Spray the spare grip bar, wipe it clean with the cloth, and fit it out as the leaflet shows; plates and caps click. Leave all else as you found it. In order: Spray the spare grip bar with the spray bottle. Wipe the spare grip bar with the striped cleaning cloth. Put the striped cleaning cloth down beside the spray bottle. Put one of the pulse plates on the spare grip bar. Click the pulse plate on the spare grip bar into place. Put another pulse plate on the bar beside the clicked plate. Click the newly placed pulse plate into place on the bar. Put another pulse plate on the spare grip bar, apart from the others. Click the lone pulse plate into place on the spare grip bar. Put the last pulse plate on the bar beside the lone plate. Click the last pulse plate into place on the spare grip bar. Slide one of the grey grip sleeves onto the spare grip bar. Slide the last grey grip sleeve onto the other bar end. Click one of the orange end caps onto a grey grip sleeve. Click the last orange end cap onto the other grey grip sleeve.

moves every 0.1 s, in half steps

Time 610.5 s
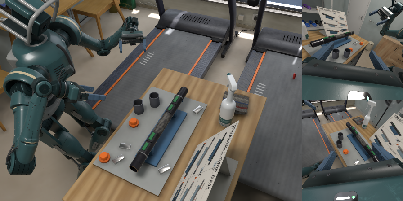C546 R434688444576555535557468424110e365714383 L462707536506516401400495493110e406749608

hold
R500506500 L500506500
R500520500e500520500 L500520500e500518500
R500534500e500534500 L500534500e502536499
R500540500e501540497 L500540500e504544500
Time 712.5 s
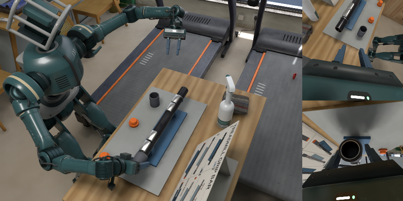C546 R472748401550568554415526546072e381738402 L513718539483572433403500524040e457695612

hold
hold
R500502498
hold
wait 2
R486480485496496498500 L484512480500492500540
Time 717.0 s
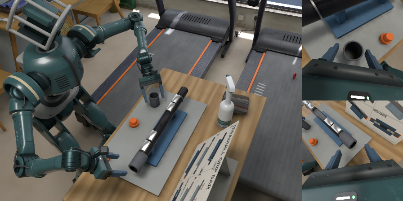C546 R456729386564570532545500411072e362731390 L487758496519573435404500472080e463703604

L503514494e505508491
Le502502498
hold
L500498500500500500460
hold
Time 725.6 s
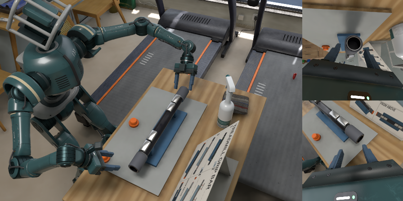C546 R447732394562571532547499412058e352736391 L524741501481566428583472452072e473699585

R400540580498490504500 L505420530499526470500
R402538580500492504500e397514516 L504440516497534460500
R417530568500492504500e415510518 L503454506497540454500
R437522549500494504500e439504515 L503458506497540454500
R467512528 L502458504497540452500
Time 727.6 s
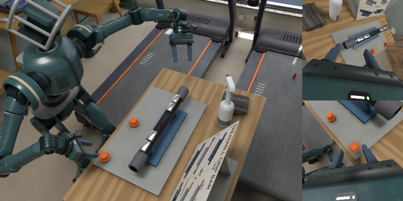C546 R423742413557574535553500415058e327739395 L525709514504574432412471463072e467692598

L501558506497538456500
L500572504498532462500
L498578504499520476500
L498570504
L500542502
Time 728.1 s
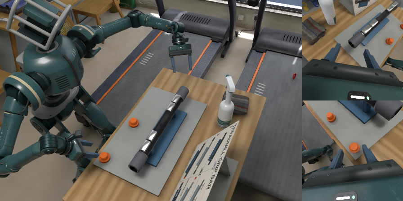C546 R423742413557574535553500415058e327739395 L525728515508570429401500489072e464699604

L500516500
hold
hold
hold
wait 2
R511528507
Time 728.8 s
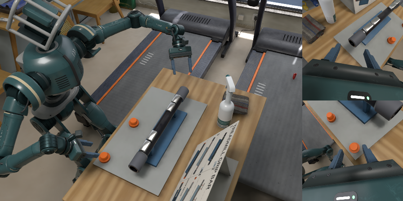C546 R423742413557574535553500415058e327739395 L525730515508570429401500488072e464700604

R522558516
R531580523
R533580522
R526558517
R513532511
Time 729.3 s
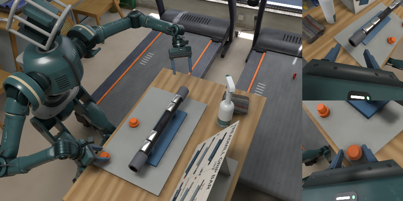C546 R431759418557574535553500415058e330747399 L525730515508570429401500488072e464700604

R504512504
hold
hold
R500500500500500500462
hold
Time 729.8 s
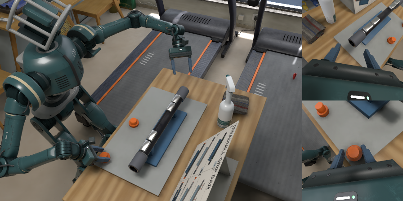C546 R431760418557574535553500415048e330747400 L525730515508570429401500488072e464700604

hold
hold
hold
hold
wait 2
R502468502502500498500 L480496484490508499500
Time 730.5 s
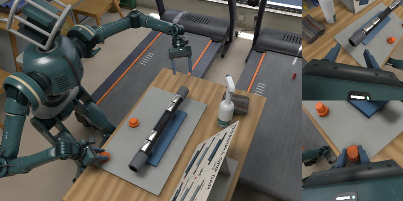C546 R431760418557574535553500415034e330747400 L525730515508570429401500488072e464700604

R509438507506502497500 L458494467478514499500
R525418525517506494500 L440492453468520500500
R544420547529510491500e559518505 L429488444460524501500
R557426560537514488500 L422486438458526501500
R562434567541514487500 L423486440458526499500
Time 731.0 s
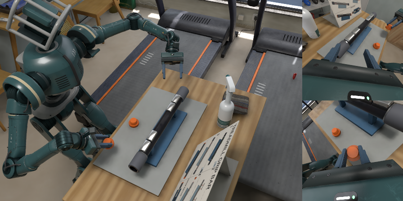C546 R439742426564563544547513413034e341749399 L509728503494547412400499507072e461705607

R564442569541514485500 L423486440458526499500e500530496
R567446571541514485500 L423486440456526501500e505534487
R569450571539514486500 L424484438456526501500
R569452571539514486500 L427486440458526499500
R569454571541514485500 L431486442460524499500
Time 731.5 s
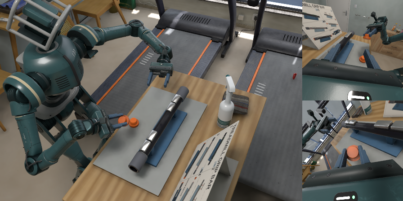C546 R455729443575540553540536416034e359758409 L491724488474514404404505526072e463715602

R566456569541514487500 L439486445462522500500
R564458567537514488500 L454488449472516499500
R559462562533512488500 L469492455484510500500
R548470549527510489500 L483496474
R534480532521508492500 L495500491498502500500
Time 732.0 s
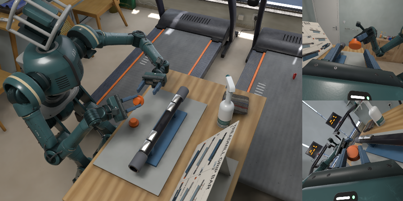C546 R472718461584512552536560429034e373764426 L478721475461491409409514538072e465725592

R516490518 L500500500
hold
hold
R500500498
hold
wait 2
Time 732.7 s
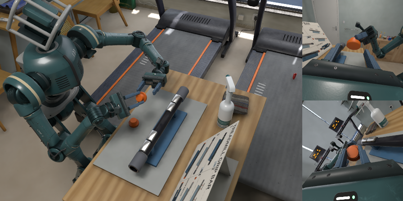C546 R475717463585508551536563431034e374765429 L478721475460490409409514538072e466726592

L485504476
L474508453502500498500
L474506451
L484502470e508498481
L492500487
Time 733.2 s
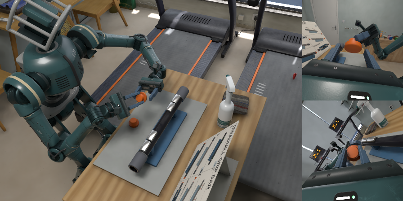C546 R474717463586508551536563431034e374765429 L474722467460492409409515539072e467727587

hold
hold
L500500500500500500468
hold
hold
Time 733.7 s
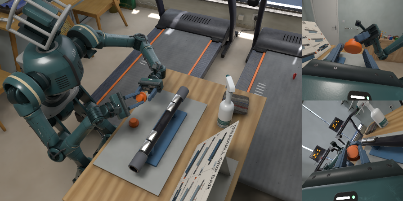C546 R474717463585508551536563431034e374765429 L473722466460492409409515539061e468727586

hold
hold
hold
hold
hold
R500500500500500500522
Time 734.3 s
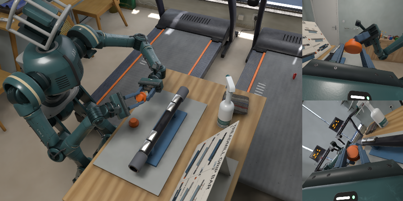C546 R474717463585508551536563431034e374765429 L473722466460492409409515538050e468727586

hold
hold
hold
hold
hold
R491494489 L508504515
